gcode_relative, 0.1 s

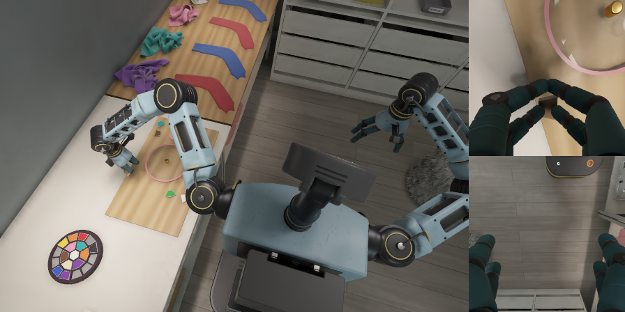R 412 -212 1091, 0 0 -100, 0 100 0, 112, tips 19 -66 131, 19 66 131, -19 66 131, -19 -66 131. L 193 617 861, 11 -2 -99, -25 -97 -1, 0, tips 19 6 129, 19 -5 128, -19 -10 130, -19 13 130. Base. Camera -174 102 1791, 49 12 -86, 28 -96 2

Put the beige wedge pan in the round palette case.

T2 G91 G1 X-27.0 Y-1.2 Z-0.2 A0.1 B0.0 C-0.5 S0.0
T2 M100 (thumb) 0.0 -1.0 -1.1
T2 M100 (index) 0.0 1.1 -1.0
T2 M100 (middle) 0.0 1.0 -1.0
T2 M100 (ring) 0.0 -1.0 -1.0
